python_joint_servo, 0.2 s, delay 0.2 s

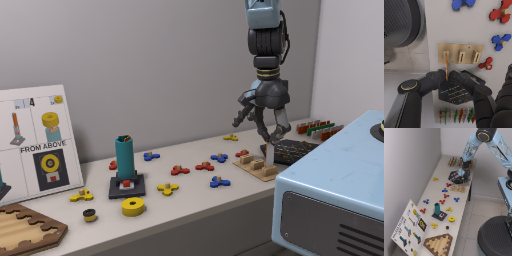R joints -6 34 -43 134 45 19 -54, 452 -290 126, 1 -18 -98, 94 -32 7, 5, tips 0 -16 175, 30 122 159, 0 12 177, -30 123 159. Torso joints 484. Camera 39 507 424, 64 -71 -30, -75 -66 -2
arm.servo_j([-0.100, 0.588, -0.751, 2.337, 0.785, 0.338, -0.948])
arm.gripper.move(0.005)
arm.move_thumb(0.000, -0.016, 0.175)
arm.move_index(0.030, 0.122, 0.159)
arm.move_middle(0.000, 0.012, 0.177)
arm.move_ring(-0.030, 0.123, 0.159)
torso.move(0.484)

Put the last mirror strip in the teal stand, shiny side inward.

arm.gripper.move(0.000)
arm.move_thumb(0.000, -0.010, 0.176)
arm.move_index(0.030, 0.125, 0.157)
arm.move_middle(0.000, 0.007, 0.178)
arm.move_ring(-0.030, 0.124, 0.157)
